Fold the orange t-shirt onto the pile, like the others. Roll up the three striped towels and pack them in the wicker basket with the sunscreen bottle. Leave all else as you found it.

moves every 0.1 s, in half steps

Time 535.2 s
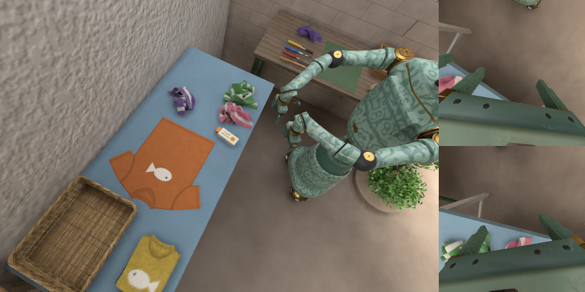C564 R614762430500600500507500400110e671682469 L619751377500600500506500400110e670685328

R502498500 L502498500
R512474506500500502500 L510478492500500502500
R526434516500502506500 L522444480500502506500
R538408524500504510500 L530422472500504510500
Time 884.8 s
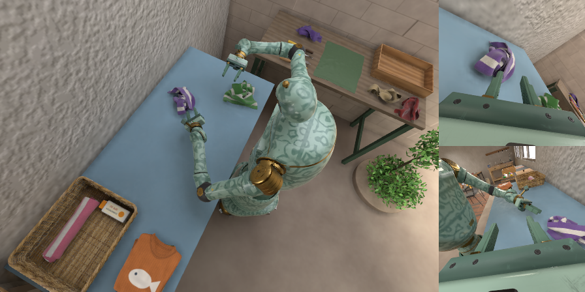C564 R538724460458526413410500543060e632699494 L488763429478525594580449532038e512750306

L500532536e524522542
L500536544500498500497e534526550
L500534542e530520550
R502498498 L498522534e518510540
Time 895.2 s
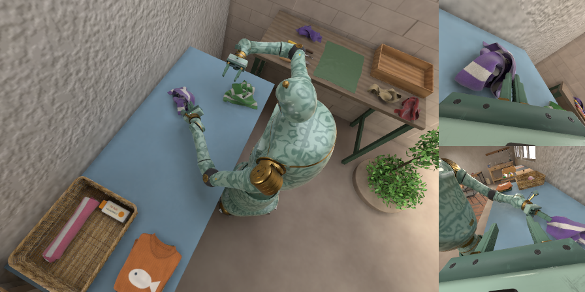C564 R538723460458526413410500543060e632699494 L485766445477525594580449533004e519753325

L494448484500502502500e474484480
L500448482502510508500
L506452480502520516500
L508456478500524520500
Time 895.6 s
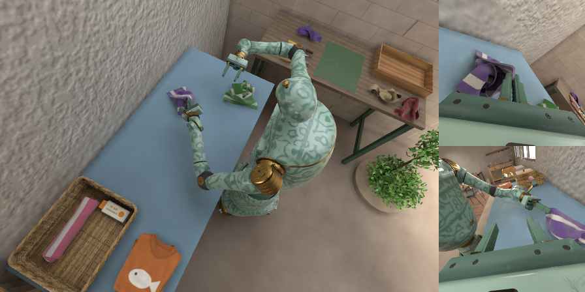C564 R538724460458526413410500543060e632699494 L485755441483523596585454526004e511747319

L508456476500524520500
L508456476502524520500
L508454476502524520500
L508458478500522518500e446404476
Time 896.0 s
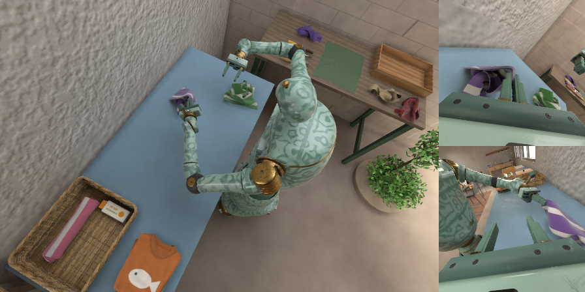C564 R538724460458526413410500543060e632699494 L486745436496521598594468511004e499732311

L506462478500520518500e458412480
L504462476500518518500e478448480
L506458476500520518500e496488480
L510454476500524520500e502506482
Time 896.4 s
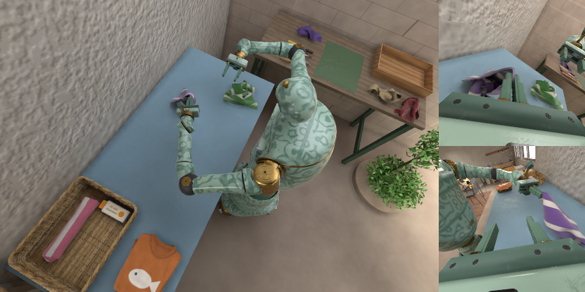C564 R538723460458526413410500543060e632699494 L487737431508522597598481497004e493720307

L510454474502524520500e502504486
L508456474502524520500
L508456476502524520500
L508456474502524520500
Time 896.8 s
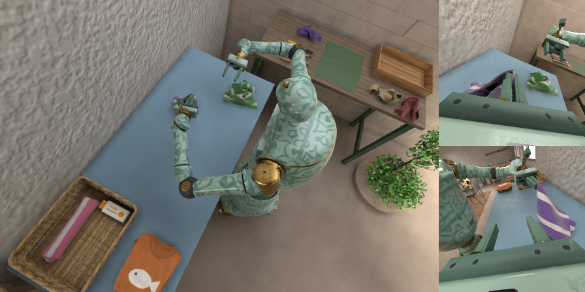C564 R538723460458526413410500543060e632699494 L489727426522523595598496479004e493720304

L508456474500522520495
L508458474500522520500
L506458474500524518500
L506458474500524518500
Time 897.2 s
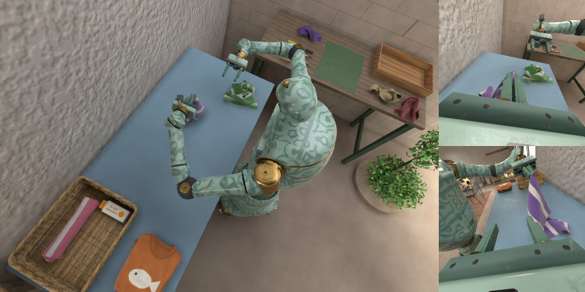C564 R538724460458526413410500543060e632699494 L491718420534528590592510462003e492715302

L506456474502522520500
L510448474502516512500
L518434476500506500500
L522424476502500494500
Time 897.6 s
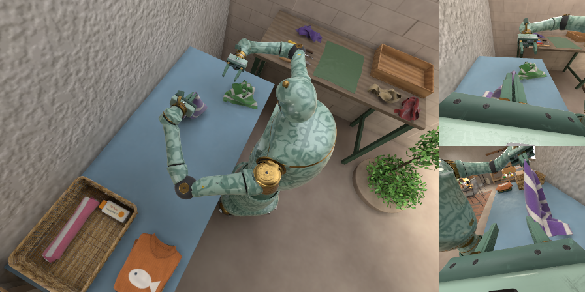C564 R538724460458526413410500543060e632699494 L493706414541530586586518452003e490708301

L522422474502500492500
L520422476502500490500
L520422476502498490500
L522422476502498490500
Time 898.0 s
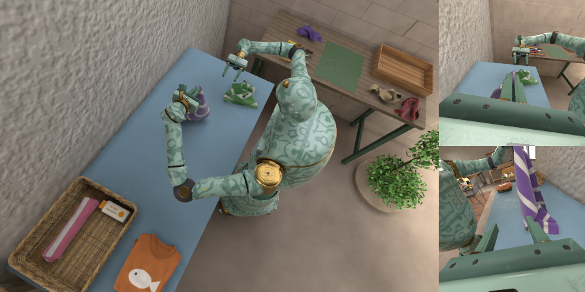C564 R538724460458526413410500543060e632699494 L497689409542526587588512454003e490701296

L522422474502500492500
L522422474502500492500
L522422476502498490500
L522422476502498490500
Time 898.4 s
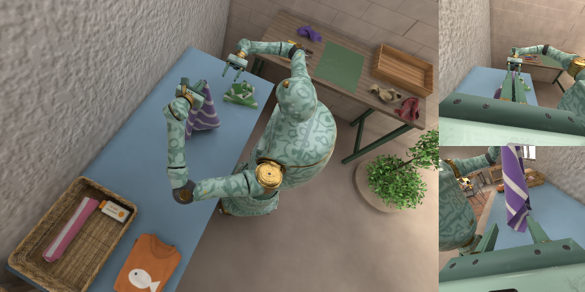C564 R538724460458526413410500543060e632699494 L502672404542522588589507455003e490694293

L520420474502500490500e502462490
L520422474500500490500
L522422476502498490500
L516444482502498494500
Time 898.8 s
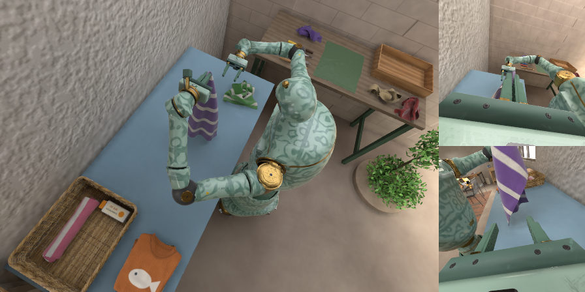C564 R538724460458526413410500543060e632699494 L506654398543518589590501456003e490686291

L508476492
hold
hold
hold
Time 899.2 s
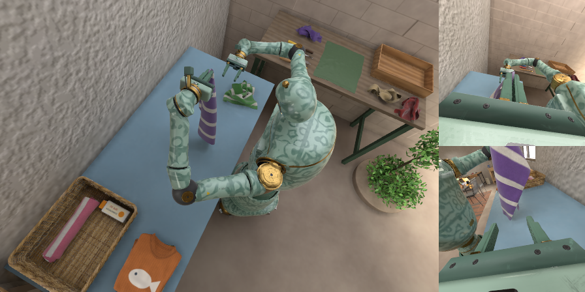C564 R538724460458526413410500543060e632699494 L507652397543518589590500457003e491685291

L502498498
hold
hold
L500498500500500498500
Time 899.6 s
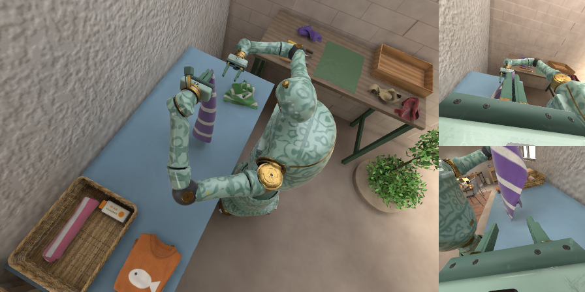C564 R538724460458526413410500543060e632699494 L507651397543518589590500457003e491685291

hold
hold
hold
hold
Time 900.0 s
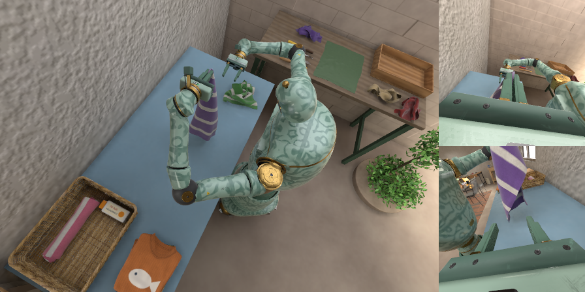C564 R538724460458526413410500543060e632699494 L507651397543517589590500457003e491685291

hold
hold
hold
hold
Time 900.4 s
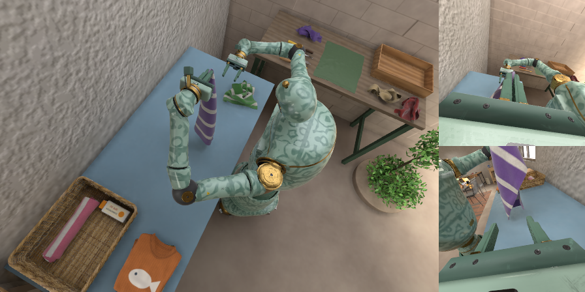C564 R538724460458526413410500543060e632699494 L507651397543517589590500457003e491685291

hold
hold
hold
hold
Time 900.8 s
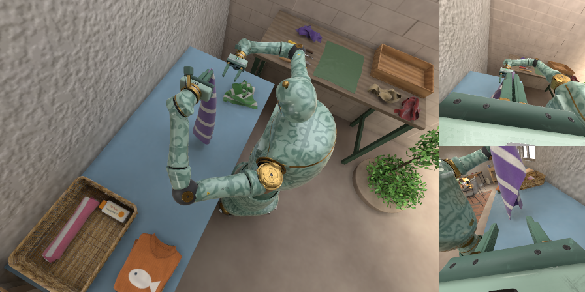C564 R538724460458526413410500543060e632699494 L507651397543517589590500457003e491685291

hold
hold
hold
hold
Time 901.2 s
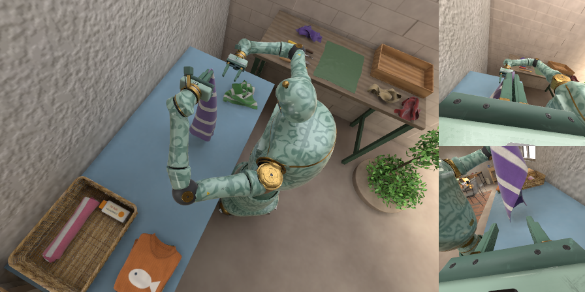C564 R538724460458526413410500543060e632699494 L507651397543517589590500457003e491685291

hold
hold
hold
hold
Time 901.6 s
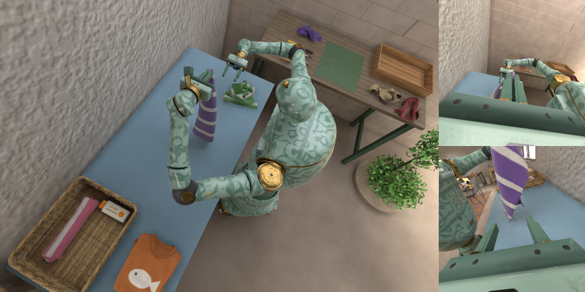C564 R538724460458526413410500543060e632699494 L507651397543517589590500457003e491685291

hold
hold
hold
hold
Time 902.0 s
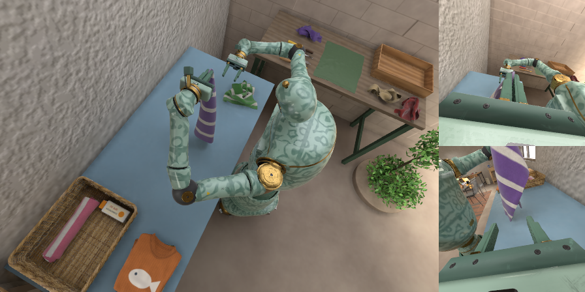C564 R538724460458526413410500543060e632699494 L507651397543517589590500457003e491685291

hold
hold
hold
hold
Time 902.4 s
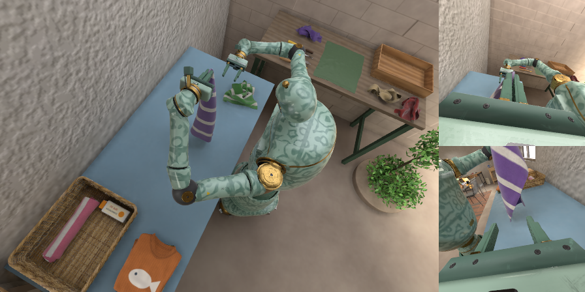C564 R538724460458526413410500543060e632699494 L507651397543517589590500457003e491685291

hold
hold
hold
hold
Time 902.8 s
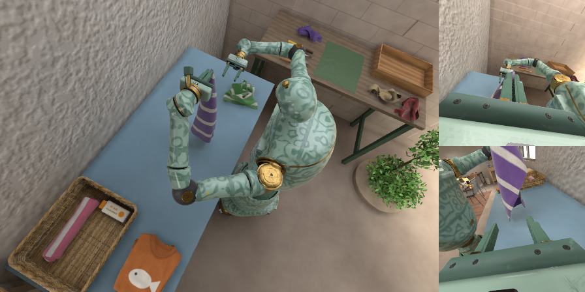C564 R538724460458526413410500543060e632699494 L507651397543517589590500457003e491685291

hold
hold
hold
hold
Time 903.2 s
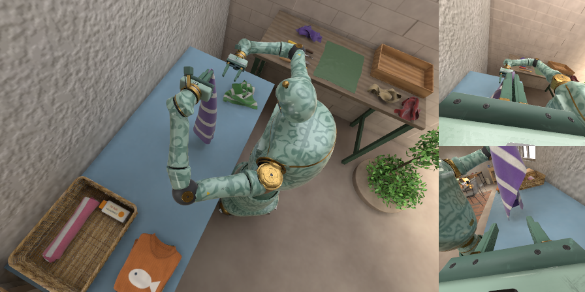C564 R538724460458526413410500543060e632699494 L507651397543517589590500457003e491685291

hold
hold
hold
hold
